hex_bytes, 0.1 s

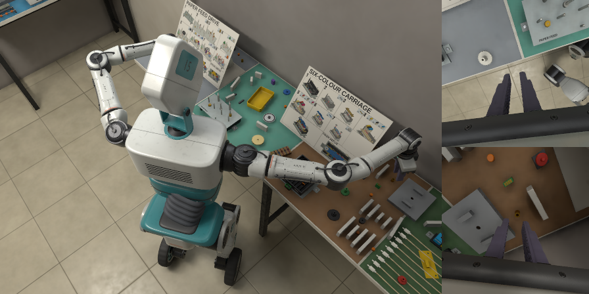R 650 1290 727, 20 98 1, 0 -1 100, 27. L -260 1212 1188, 0 100 0, 50 0 -86, 19. Base. Camera 2150, -5 82 57, 100 6 0

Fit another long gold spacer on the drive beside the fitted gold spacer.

821804897800800800CA1800800800800800800DA4800800800
